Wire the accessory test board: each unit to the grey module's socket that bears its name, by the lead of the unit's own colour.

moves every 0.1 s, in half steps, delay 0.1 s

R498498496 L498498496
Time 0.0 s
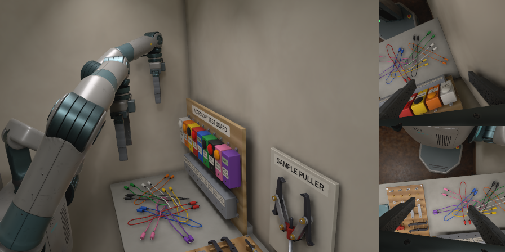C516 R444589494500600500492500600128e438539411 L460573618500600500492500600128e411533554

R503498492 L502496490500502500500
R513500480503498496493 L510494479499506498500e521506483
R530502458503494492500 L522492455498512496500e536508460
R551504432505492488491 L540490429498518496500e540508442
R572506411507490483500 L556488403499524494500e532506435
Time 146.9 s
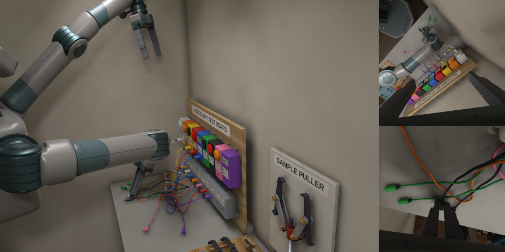C516 R425671580458588479546501411012e463590512 L461522598522597493528500596128e388501558

R521452489498488501500
R523456484498486501500
R521466483498486501500
R513478487500490500500
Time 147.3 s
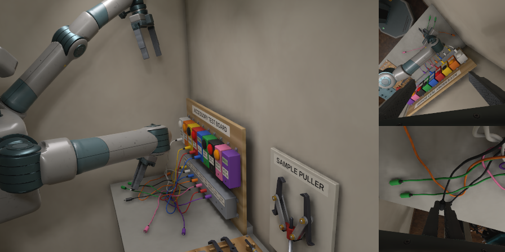C516 R429663579459588476552500414012e465585512 L461522598522597493528500596128e388501558

R506488490
hold
hold
hold
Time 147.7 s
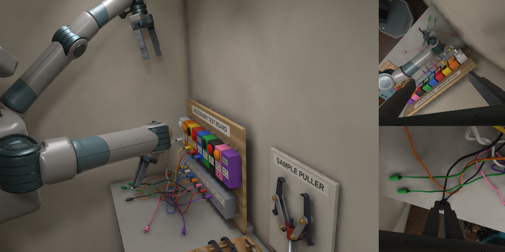C516 R430661578460588474555500416012e465584512 L461522598522597493528500596128e388501558

R504496489500492500500
R512492479498482501500
R526486458498464501500
R538482441496448502500
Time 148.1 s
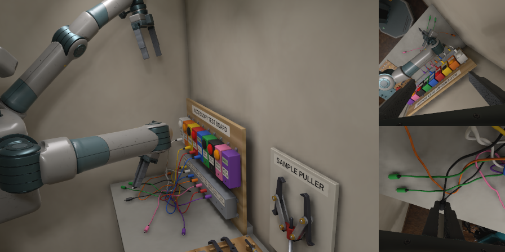C516 R432661576461588472560500420012e465583512 L461522598522597493528500596128e388501558

R548478425496436502500
R554476420496430502500
R557474418496426502500
R560474419495424503500
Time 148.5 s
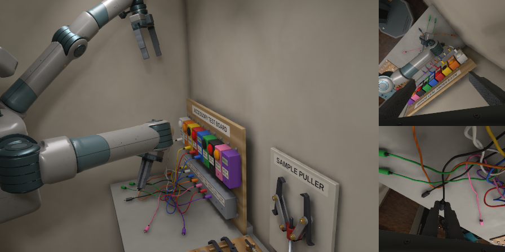C516 R440658564473587459584500446012e468580509 L461522598522597493528500596128e388501558

R559474421494424501500e518456482
R562476422496424500500e519444479
R563476424496424500500e522438471
R564478426496424500500e525448465
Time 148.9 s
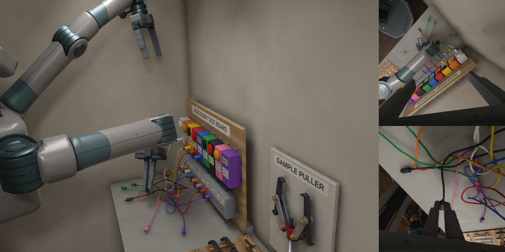C516 R449654553491586450598500482012e471574506 L461522598522597493528500596128e388501558

R566480427497426499500e525438461
R569482428497426499500e525436456
R573484428497426499500
R576486429497426499500
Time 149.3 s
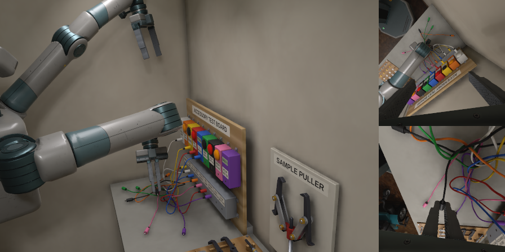C516 R462651539517585451595500531012e477560497 L461522598522597493528500596128e388501559

R579488429498424501500
R581492430498424501500
R583496429498426501500e550486395
R584496431497426499500
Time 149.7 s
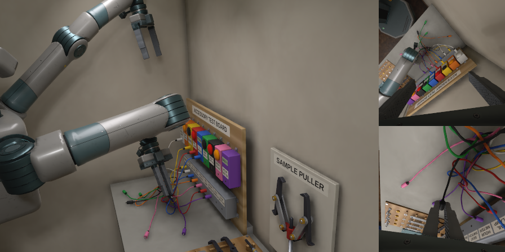C516 R475650528536585462572500569012e484555482 L461522598522597493528500596128e388501559

R581498435499426498500
R579498438499426498500
R571500445499426498500
R564502454498426496500
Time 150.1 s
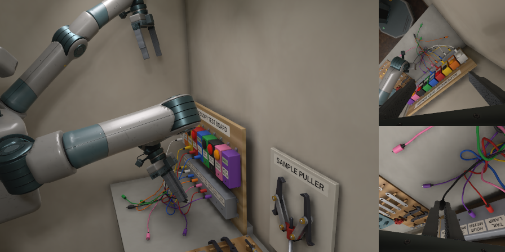C516 R490650517549585481537500593012e491552461 L461522598522597493528500596128e388501558

R556506465499424494500e523512370
R555510472499426494500e518530366
R565518474499430494500e514546352 Le504510513
R576524473500438496500e507558349
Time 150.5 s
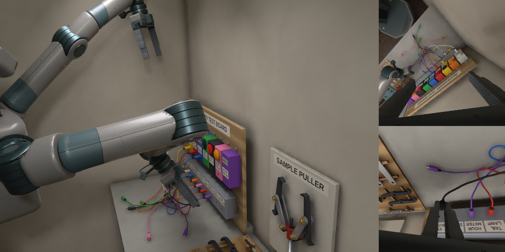C516 R500651511555583503494500600012e495556438 L461522598522597494528500596128e388502559

R572522480500454496500e502558378
R557518489501472497500
R532508497
R513502503
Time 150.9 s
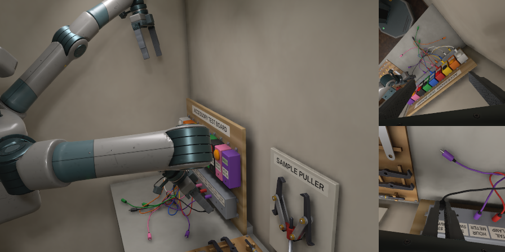C516 R511655508554583517470500595012e495562423 L462522598522597494528500596128e388501558

hold
R498498501
hold
hold
